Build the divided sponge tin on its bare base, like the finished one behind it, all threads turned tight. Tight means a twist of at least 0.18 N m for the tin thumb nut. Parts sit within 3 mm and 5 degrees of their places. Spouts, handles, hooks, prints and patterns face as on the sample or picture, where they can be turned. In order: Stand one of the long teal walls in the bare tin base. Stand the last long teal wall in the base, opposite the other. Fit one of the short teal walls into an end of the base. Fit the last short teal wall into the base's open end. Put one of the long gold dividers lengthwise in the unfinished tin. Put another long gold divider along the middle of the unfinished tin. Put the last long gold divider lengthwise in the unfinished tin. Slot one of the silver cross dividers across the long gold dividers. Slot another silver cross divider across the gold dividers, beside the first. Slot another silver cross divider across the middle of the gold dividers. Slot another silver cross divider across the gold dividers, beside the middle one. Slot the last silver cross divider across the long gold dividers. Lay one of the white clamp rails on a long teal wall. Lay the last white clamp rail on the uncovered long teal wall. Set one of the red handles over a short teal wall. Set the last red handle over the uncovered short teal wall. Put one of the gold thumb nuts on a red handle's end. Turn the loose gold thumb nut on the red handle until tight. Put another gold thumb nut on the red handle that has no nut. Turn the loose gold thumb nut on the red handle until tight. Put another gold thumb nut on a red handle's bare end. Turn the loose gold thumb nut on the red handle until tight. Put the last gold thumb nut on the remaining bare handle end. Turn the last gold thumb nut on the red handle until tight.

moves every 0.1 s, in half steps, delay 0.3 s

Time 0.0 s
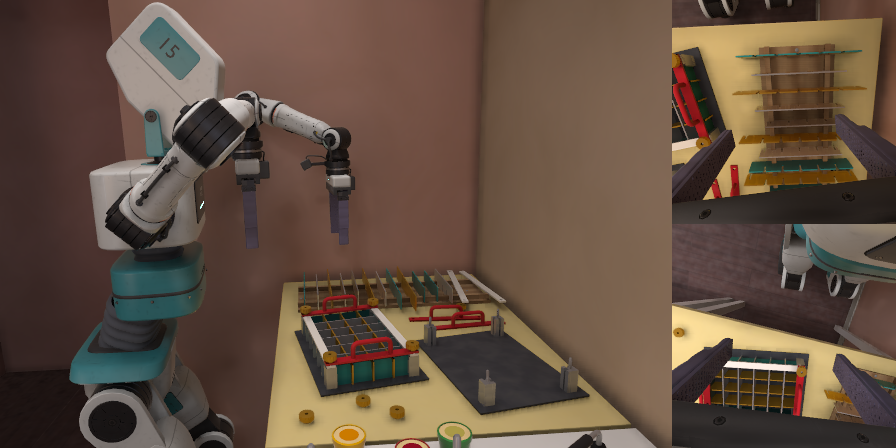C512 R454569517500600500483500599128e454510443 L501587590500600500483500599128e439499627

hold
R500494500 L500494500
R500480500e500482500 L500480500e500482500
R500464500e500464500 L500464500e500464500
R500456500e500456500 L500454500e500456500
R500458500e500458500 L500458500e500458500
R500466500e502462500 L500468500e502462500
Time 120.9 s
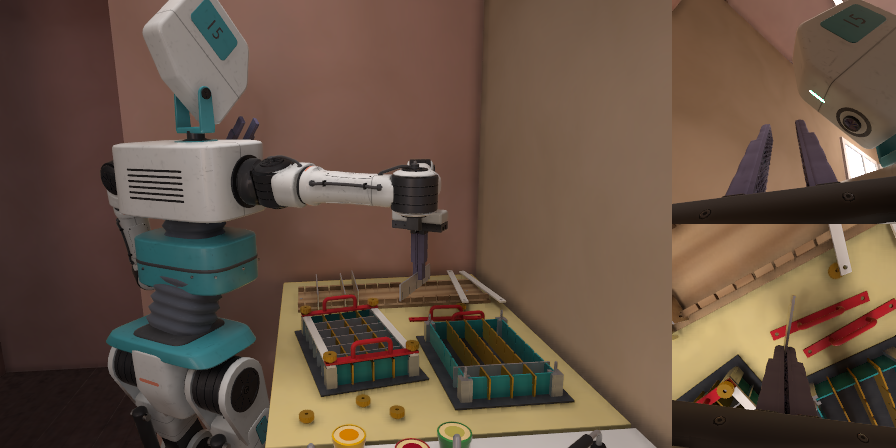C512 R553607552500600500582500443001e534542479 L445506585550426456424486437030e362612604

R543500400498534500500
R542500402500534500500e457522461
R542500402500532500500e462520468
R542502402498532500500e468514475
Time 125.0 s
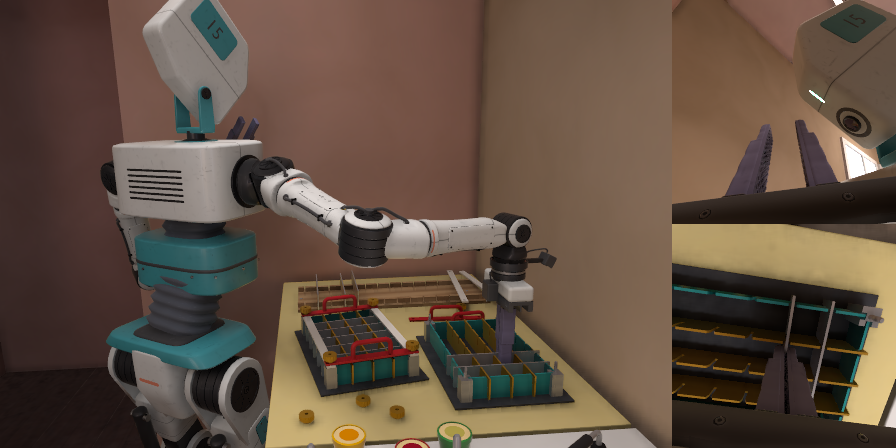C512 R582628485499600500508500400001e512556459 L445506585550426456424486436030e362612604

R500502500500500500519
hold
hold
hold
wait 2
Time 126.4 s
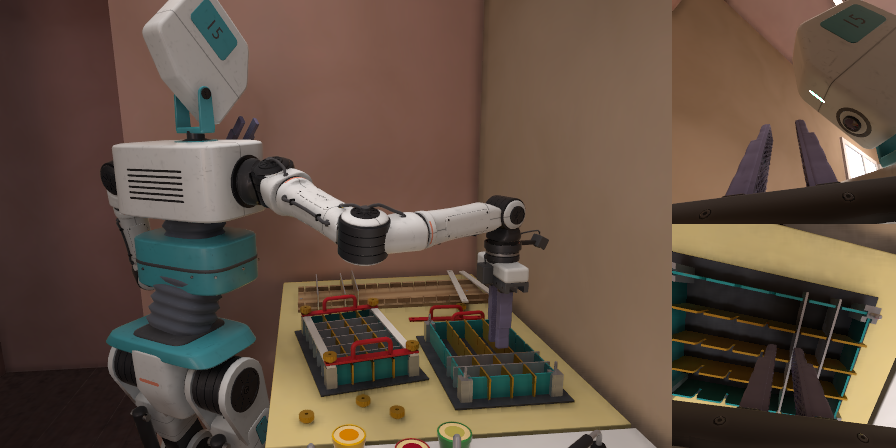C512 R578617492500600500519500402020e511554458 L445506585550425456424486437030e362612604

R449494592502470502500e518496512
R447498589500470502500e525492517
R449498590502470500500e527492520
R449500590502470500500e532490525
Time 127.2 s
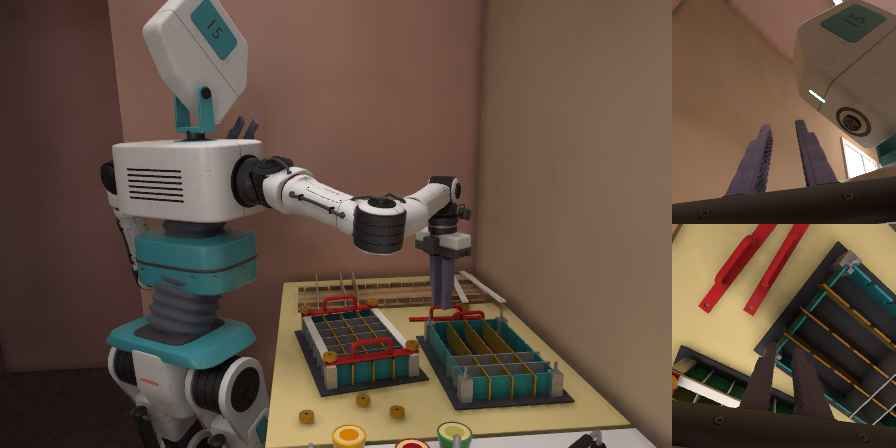C512 R556614531500600499561499420020e521550465 L445506585550425456424486436030e362612604

R449500590502470500500
R449500590502470500500
R447500589500470500500
R449500590500470500500
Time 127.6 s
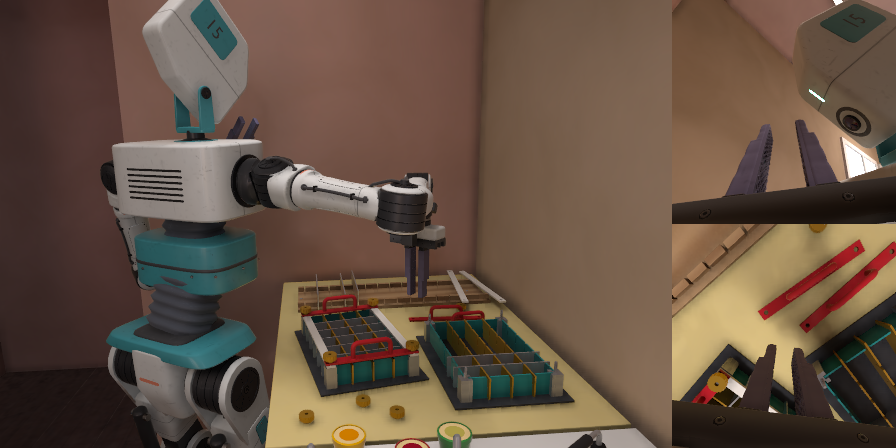C512 R545614550500600499578500437020e532544477 L445506585550425456424486436030e362612604

R449500592502470502500
R449500592502470502500
R449500590502470500500e521466606
R449500590502470500500e512468604 Le502500502
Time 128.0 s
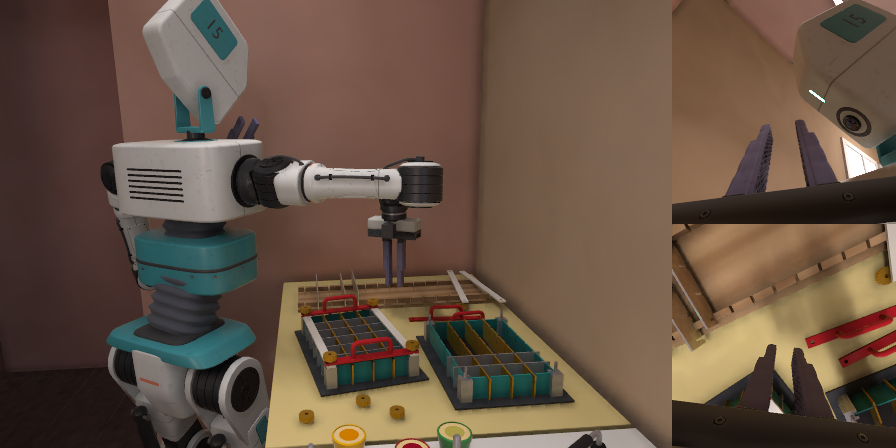C512 R534614570500600499590499456020e543536497 L445506585550425456424486436030e362612604

R449500590502470500500e503472607
R451502590502470500500
R452506586502470500500
R453512580502470500500
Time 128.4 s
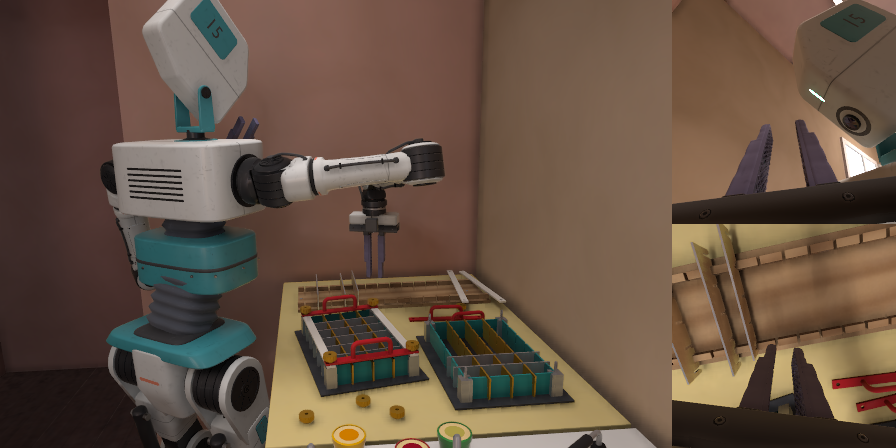C512 R522614590500600499598500478020e545529521 L445506585550425456424486437030e363612604

R465516564502472500500
R478522540502478500500
R490520518502486500500
R497512505
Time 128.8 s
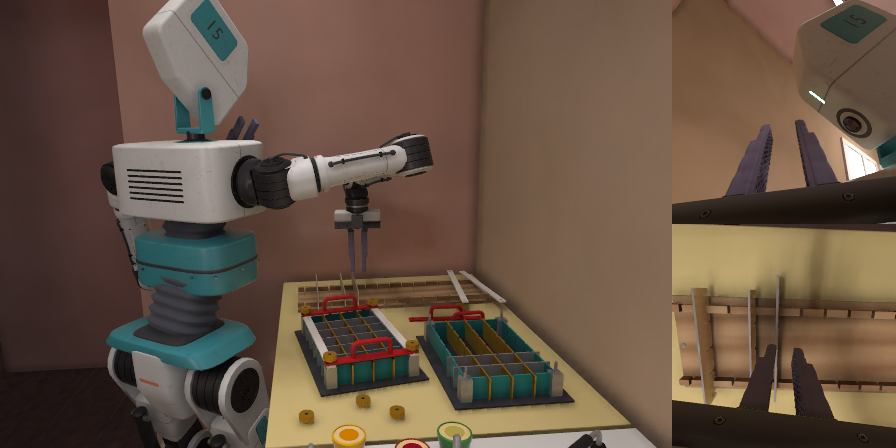C512 R513616607500600499600500501020e542528542 L445506585550425456424486437030e363612604

hold
hold
hold
R502510500
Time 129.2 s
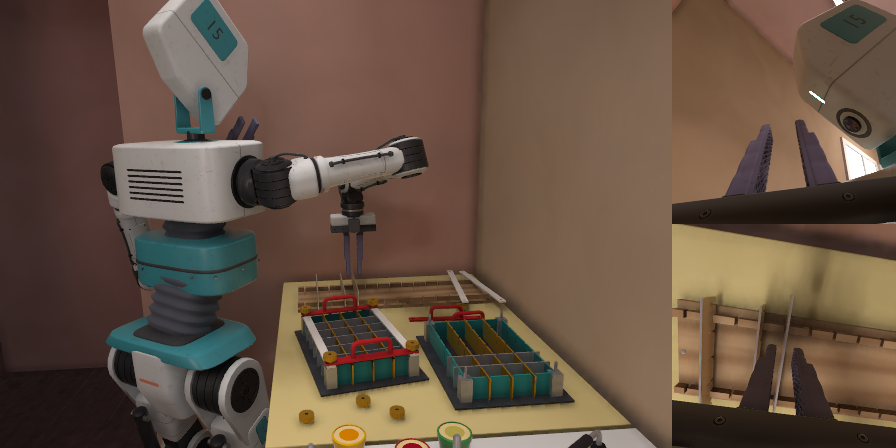C512 R511619609500600499600500507020e542530545 L445506585550425456424486437030e363612604

R500522500502500500500
R500532498
R500532498
R500526500
R500516500
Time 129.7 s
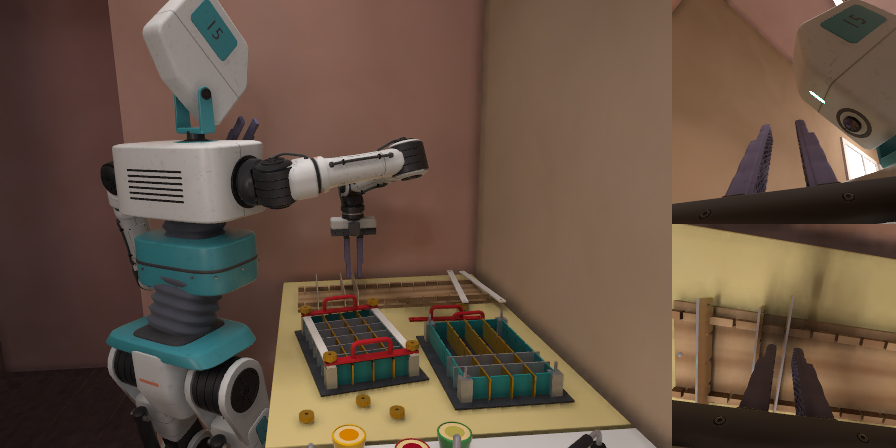C512 R511623609500600500600500507020e542532545 L445506585550426456424486436030e363612604

R502508500
R500502500
hold
R500500500500500500480
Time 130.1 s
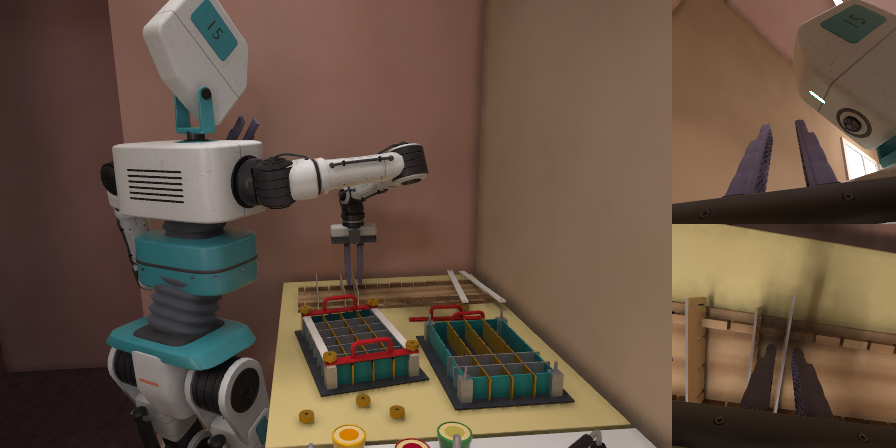C512 R512627609500600500600500507020e542533546 L445506585550426456424486436030e363612604

R500500500
hold
hold
hold
hold
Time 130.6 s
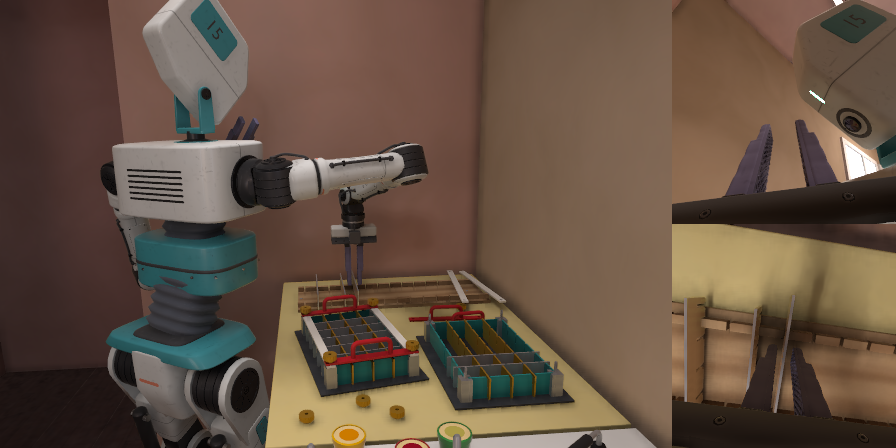C512 R511627609500600500600500507002e542533546 L445506585550426456424486436030e363612604

R500478500
R502454498500502500500e502476488
R506432493500506500500e502462480
R512422480500512500500
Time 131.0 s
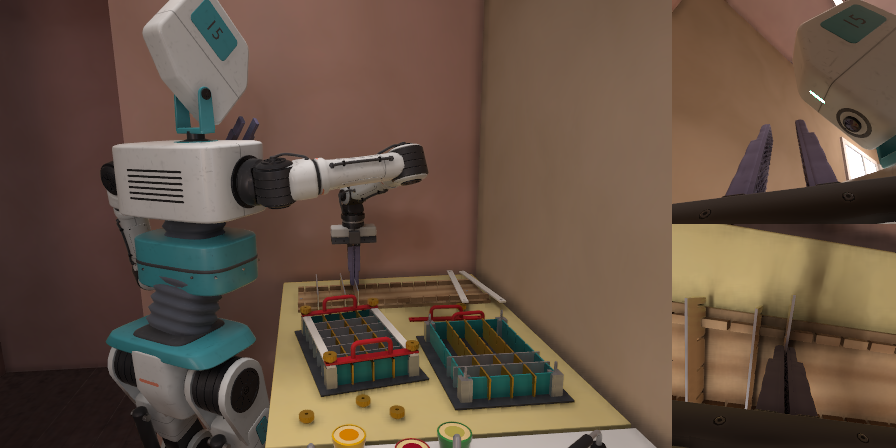C512 R511626609500600500600500507001e542533545 L445506585550426456424486437030e363612604

R530436451500522500500
R546456424500530500500
R555476409498534502500
R557486408498534502500
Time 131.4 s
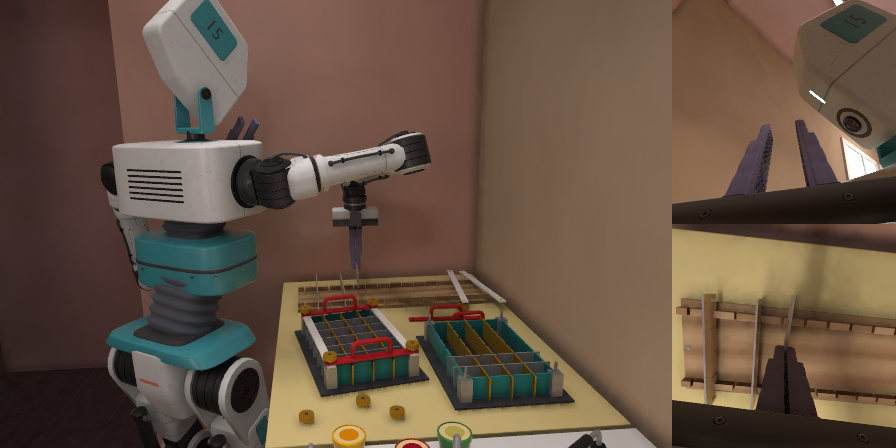C512 R515611604500600501600500497001e544526536 L445506585550425456424486437030e363612604

R556494407498534500500
R556498407498534500500
R557498408498534500500
R557500408498534500500
